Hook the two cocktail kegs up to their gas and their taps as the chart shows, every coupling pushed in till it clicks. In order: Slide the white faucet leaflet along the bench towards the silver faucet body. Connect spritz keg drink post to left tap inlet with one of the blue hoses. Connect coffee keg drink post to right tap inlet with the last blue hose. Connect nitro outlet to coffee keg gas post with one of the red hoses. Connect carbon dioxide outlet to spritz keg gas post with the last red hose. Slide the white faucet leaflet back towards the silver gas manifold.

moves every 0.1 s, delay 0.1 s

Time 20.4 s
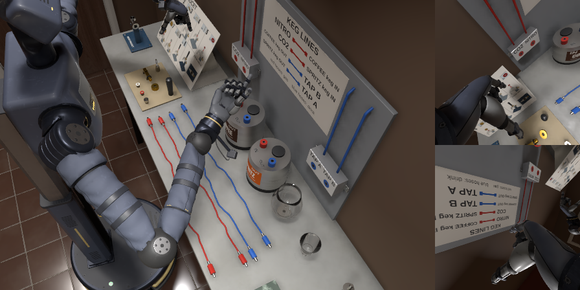C555 R525696439573433515508531595072t515488623i515605624m506543575r490540566l479539560e462725334 L459739556485599495407484466071t515512623i515396624m506456575r490460566l479461560e366691574

R527509470539514530500e506510514
R522515472538514528500e506511515
R517520474537514526500e505510515
R512524476534514524500e505509515
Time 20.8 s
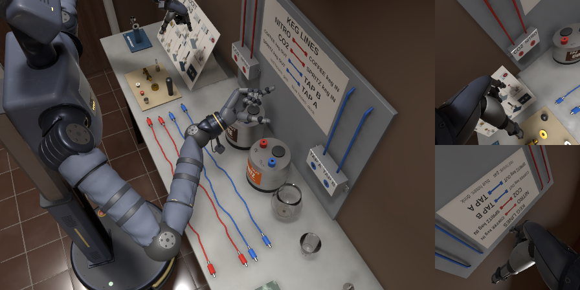C555 R536705425593476471525482595072t515488623i515605624m506543575r490540566l479539560e464729340 L459739556485599495407484466071t515512623i515396624m506456575r490460566l479461560e366691574

R506526479532515522500e505508514
R501528482530515520500e504508514
R498528484527515518500e504507513
R495528487524515517500e504507513
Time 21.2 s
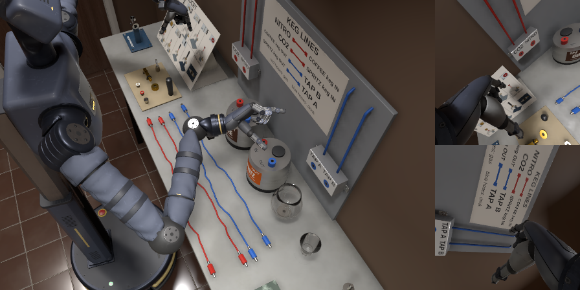C555 R537719416584523451554456572072t515488623i515605624m506543575r490540566l479539560e466732345 L459739556485599495407484466071t515512623i515396624m506456575r490460566l479461560e366691574

R492525489521514515500e503506512
R490523491518514513500e503505511
R489521493515513511500e503505510
R489518494513512510500e502504509
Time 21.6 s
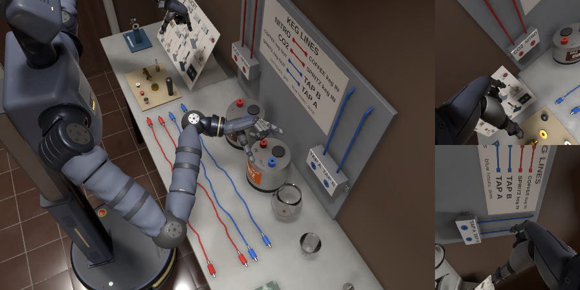C555 R533731412565553446576453545072t515488623i515605624m506543575r490540566l479539560e467734349 L459739556485599495407484466071t515512623i515396624m506456575r490460566l479461560e366691574

R489515495511510508500e501503507
R490512496508508506500e501503506
R492509497506507505500e502502505
R494506498505505504500e502500505
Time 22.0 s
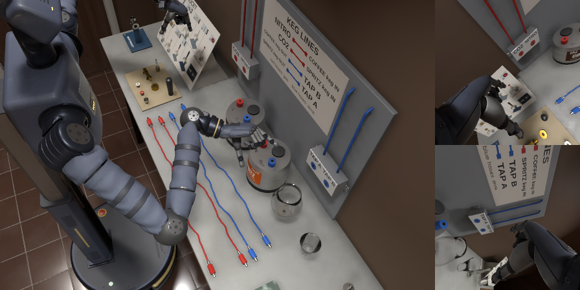C555 R528737410552567447585456529072t515488623i515605624m506543575r490540566l479539560e467736352 L459739556485599495407484466071t515512623i515396624m506456575r490460566l479461560e366691574

R497504499503503503500
hold
hold
R499501499t500501500i500497501 L501501499t500499500i500501500
R500507495t500509501i500487501 L504506494t500491501i500509501
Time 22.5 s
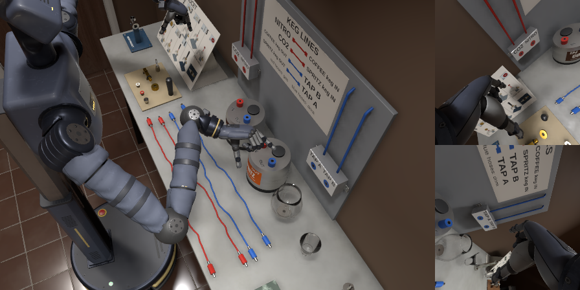C555 R527738409549569447587458525072t515488623i515605624m506543575r490540566l479539560e467736352 L459739556485599495407484466071t515512623i515396624m506456575r490460566l479461560e366691574

R500516490t500512501i500484501 L508513489502500500500t500487501i500512500
R498529483t500515501i500487500 L514524481505500501500t500485501i500508499
R496539478t500513500i500488500 L518534474508499502500t500487500i500504498
R495545476499499502500t500513500i500487500 L518540472511499502500t500487500i500508499
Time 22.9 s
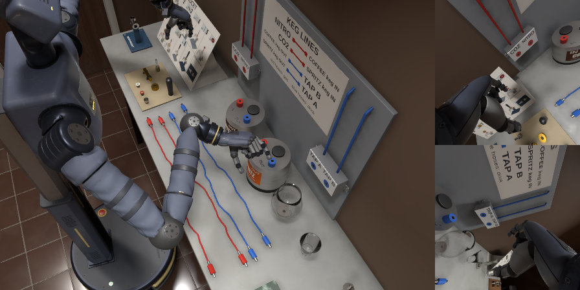C555 R526747404549569447587458525048t515502624i515588625m506543575r490540566l479539560e461738345 L463747550484599500408485465049t515497624i515410626m506456575r490460566l479461560e377696574

R495546477498498504500t500513500i500487500e481499476 L516542473513499502500t500487500i500513500
R497546477497496508500t500512500i500495500e485494478 L511545475515498502500t500488500i500513500
R500545478496494512500t500509500i500495500e488492480 L507546477517498503500t500501500i500501500
R504544478495493514500t500502500i500494500m500500499l500500499e491491484 L503546478517498503500t501491499i501510499m500500498r500500498l500500498
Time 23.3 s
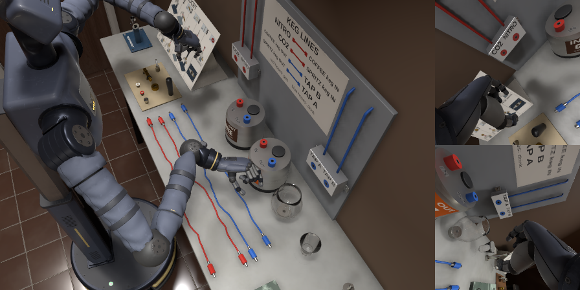C555 R525768394545571446589467531026t515518624i515575625m506543575r490540566l479539560e454736335 L469766540480596519409489460028t515482624i515423625m506456575r490460566l479461560e396709570

R509544477495493515500t501514497i502480496m500500497r500501498l500500498e495491488 L499546479517498503500t500499500i500503500m500500499r500500499l500500499
R514544477495494514500t500501500i500498500m500501500r500501500l500500499 L494547479518499503500t500497500i500504500
R517542478496494512500i499505501m500500501r500500501 L490547478517499503500t500495499i500505499e530533471
R520540479497495510500t499495501m500500502l500500501 L487545477515498503500t502480495i502520495m500500498r500499498l500500498e525532470
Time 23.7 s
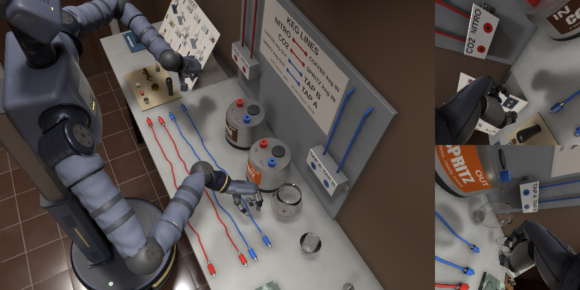C555 R529787384535575444591489541015t515525624i516565624m506544573r490541565l478539559e453734332 L468786531474587543411495456024t515480624i516427625m506457573r490460565l479461559e410723559

R522537480498496507500 L485541478513499502500t500497500i500503500m500500501r500500501l501500500e519531469
R518528485499497505500 L487531482509499502500t499505502i498493502l500500501
R512517490499498503500 L491520487505500501500i498489503
R506508496 L494510494502500500500
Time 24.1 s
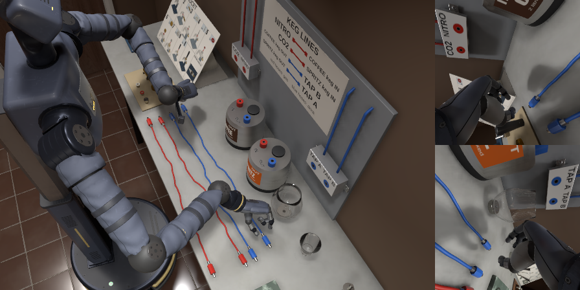C555 R538802376530577443589500546021t515522624i515572626m506543574r490540566l478539560e454735334 L463801523470577556412500453017t515475624i515431625m506457574r490460566l479461559e416734549

L497503498t500502500
hold
hold
hold
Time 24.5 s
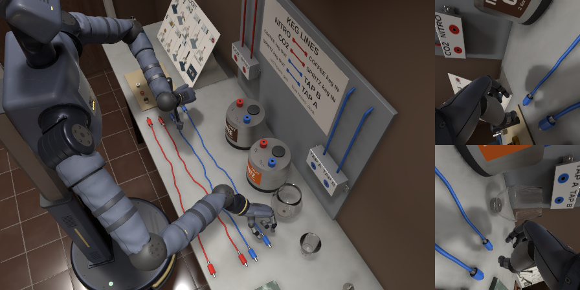C555 R539803376530577443589500546021t515522624i515572626m506543574r490540566l478539560e454735335 L462803522470577557412500453021t515478625i515429626m506457574r490460566l478461560e416734548

hold
R500505500t500503500i500496499 L500505501t500496499i500504499
R500512500t501508499i501491498m500500498r500500498l501500499 L499512502t501491498i501509498m500500498r500500498l501500498
R501519500t500503500i500497500m500500499r500500499l501500500 L499520501t500497500i500503500m500500499r500499500l501500500
